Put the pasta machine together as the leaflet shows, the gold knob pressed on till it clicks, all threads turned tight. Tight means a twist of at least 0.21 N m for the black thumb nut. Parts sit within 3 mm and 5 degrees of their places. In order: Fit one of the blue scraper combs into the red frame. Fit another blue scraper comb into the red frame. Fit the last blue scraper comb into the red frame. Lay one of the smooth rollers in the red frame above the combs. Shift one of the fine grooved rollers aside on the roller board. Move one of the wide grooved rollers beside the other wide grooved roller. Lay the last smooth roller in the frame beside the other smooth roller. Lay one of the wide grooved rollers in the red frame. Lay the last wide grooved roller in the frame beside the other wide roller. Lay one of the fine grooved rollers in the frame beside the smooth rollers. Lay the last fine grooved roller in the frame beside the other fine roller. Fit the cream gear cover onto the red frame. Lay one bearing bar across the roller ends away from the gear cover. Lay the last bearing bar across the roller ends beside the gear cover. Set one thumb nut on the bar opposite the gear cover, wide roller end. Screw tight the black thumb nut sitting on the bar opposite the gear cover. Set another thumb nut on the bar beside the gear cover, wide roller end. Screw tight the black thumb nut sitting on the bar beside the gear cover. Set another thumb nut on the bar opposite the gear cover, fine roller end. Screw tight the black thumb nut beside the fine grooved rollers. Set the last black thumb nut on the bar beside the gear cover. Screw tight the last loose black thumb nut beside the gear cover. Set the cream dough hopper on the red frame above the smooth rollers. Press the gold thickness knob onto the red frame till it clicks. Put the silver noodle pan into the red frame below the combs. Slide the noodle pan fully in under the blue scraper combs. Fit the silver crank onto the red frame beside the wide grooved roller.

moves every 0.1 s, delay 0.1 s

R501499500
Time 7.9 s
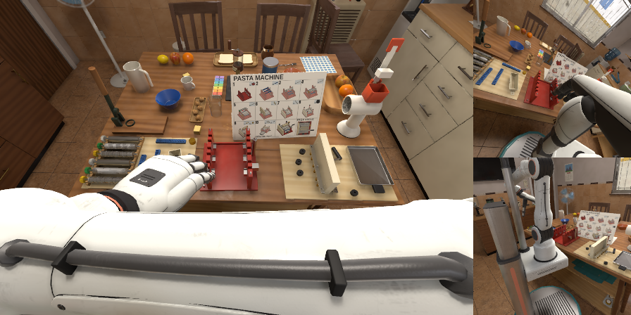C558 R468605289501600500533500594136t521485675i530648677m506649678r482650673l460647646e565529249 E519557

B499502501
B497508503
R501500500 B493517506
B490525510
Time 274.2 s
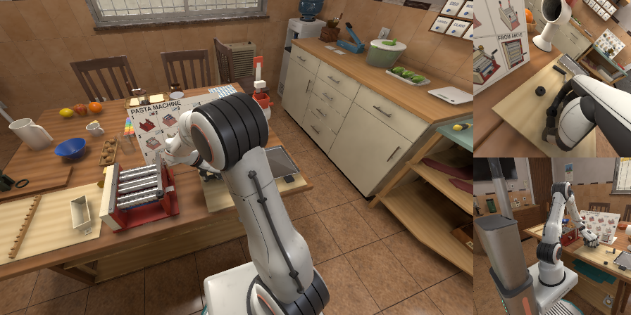C546 R481680392500600500590500544008t525545654i525587656m509561596r486557586l470558578e500547312 E482546

Rm500500496r500501496l500501497
R501498500
R501489500i501492497m500501497r500501497l500501497
R501480500
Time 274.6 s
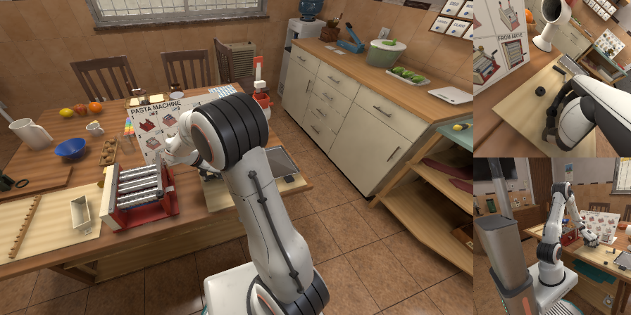C546 R481678392500600500590500544008t525545654i525587656m509561592r486558582l469559574e501546311 E482546

R501472499m500502498r500502498l500501498
R501465499
R500458499m500502498r499502499
R498452498
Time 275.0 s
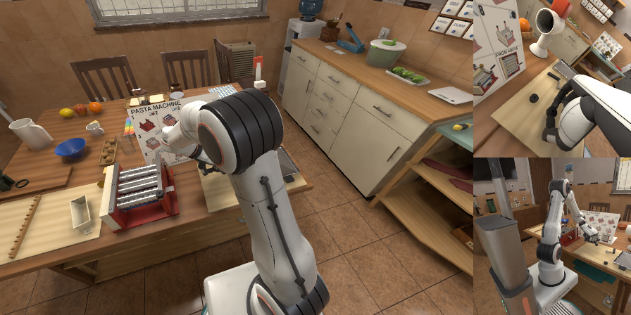C546 R480661392500600500590500544010t525545654i525587656m509564589r486560580l469560572e506542305 E482546

R490454492500497500500
R481461484500493500500
R470475477500490500500
R462488472500488500500
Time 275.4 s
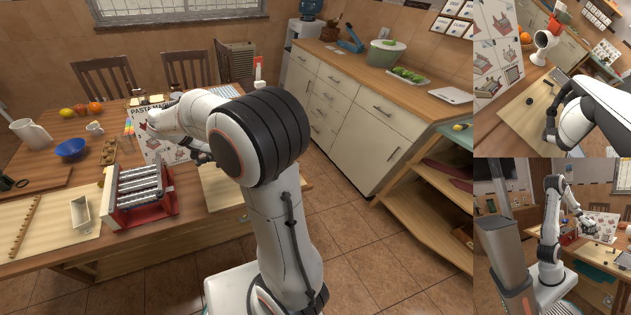C546 R472647387499600501586500552010t525545654i525587656m509564589r486561580l469560572e509537296 E482546

R459496470499487499500
R460497470499486500500
R460497470499486501500
R460497469499486501500
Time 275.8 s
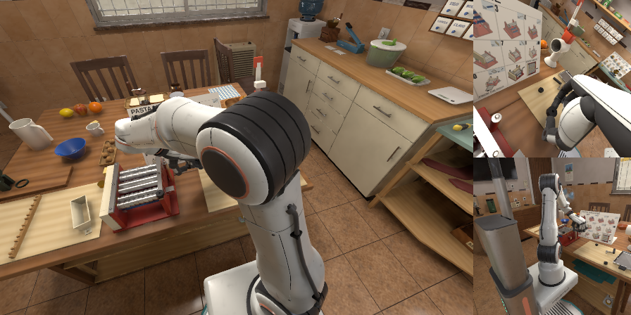C546 R454645374501600500573499568010t525545654i525587656m509564589r486561580l469560572e507536290 E482546

R459497469499486501500
R459497470500486501500
R459497470500486501500
R460498470499487501500
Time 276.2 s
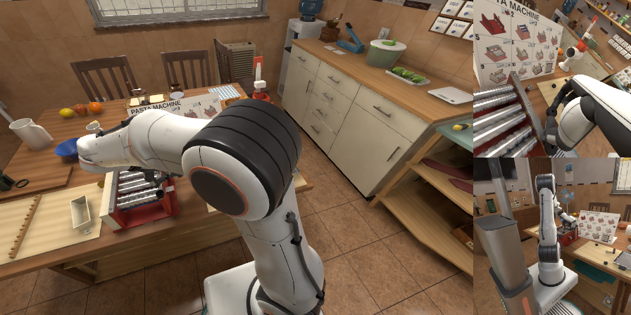C546 R436644361501600501557499582010t525545654i525587656m509564589r486561580l469560572e504537286 E482546

R460498470499487501500
R459497470499486501500
R459497470499486501500
R459497470499486501500
